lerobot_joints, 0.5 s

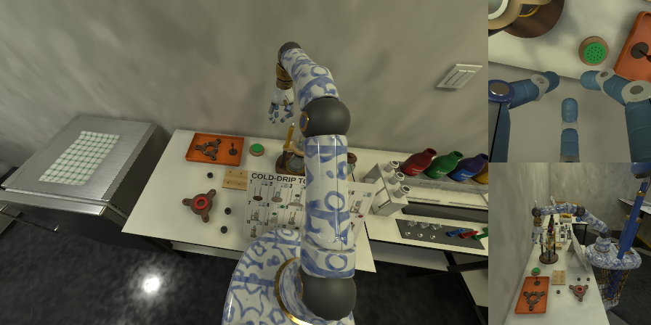R joints -7 47 7 50 -5 83 -61, 648 105 263, 0 1 -100, 29 96 0, 26, tips 0 -20 146, 18 11 147, -18 10 146. Torso joints 579. Base. Head 8 53. Camera 14 160 775, 59 8 -80, 14 -99 0
{"j1.pos": -7.1, "j2.pos": 47.3, "j3.pos": 6.7, "j4.pos": 50.4, "j5.pos": -4.7, "j6.pos": 82.5, "j7.pos": -60.8, "grip.pos": 18, "thumb_x.pos": 0.0, "thumb_y.pos": -20.5, "thumb_z.pos": 146.1, "index_x.pos": 18.2, "index_y.pos": 10.6, "index_z.pos": 146.5, "middle_x.pos": -18.0, "middle_y.pos": 10.4, "middle_z.pos": 146.1, "t1.pos": 579.1, "forward.pos": 0.0, "left.pos": 0.0, "turn_left.pos": 0.0, "pan.pos": 8.0, "tilt.pos": 53.1}

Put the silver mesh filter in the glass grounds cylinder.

{"j1.pos": -7.1, "j2.pos": 47.3, "j3.pos": 6.7, "j4.pos": 50.4, "j5.pos": -4.6, "j6.pos": 82.5, "j7.pos": -60.9, "grip.pos": 18, "thumb_x.pos": 0.0, "thumb_y.pos": -19.9, "thumb_z.pos": 146.3, "index_x.pos": 18.2, "index_y.pos": 10.7, "index_z.pos": 146.8, "middle_x.pos": -18.1, "middle_y.pos": 10.4, "middle_z.pos": 146.0, "t1.pos": 579.1, "forward.pos": 0.0, "left.pos": -28.1, "turn_left.pos": 0.0, "pan.pos": 8.0, "tilt.pos": 53.1}
